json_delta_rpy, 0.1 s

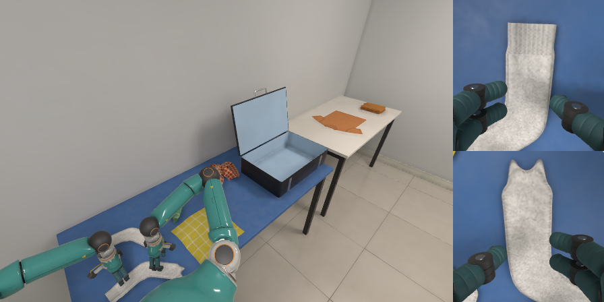R 356 -89 91, 1 -1 -100, -69 72 -1, 39, tips 0 -29 146, 12 27 146, -12 27 146. L 410 71 92, 0 0 -100, 99 16 0, 40, tips 0 29 146, 12 -28 147, -12 -28 147. Base. Camera -232 22 1011, 63 -53 -56, -65 -76 -1

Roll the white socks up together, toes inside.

{"right": {"position": {"x": -0.2, "y": 0.1, "z": -15.2}, "grip": 0.32}, "left": {"position": {"x": -0.3, "y": -0.2, "z": -15.3}, "grip": 0.32}}
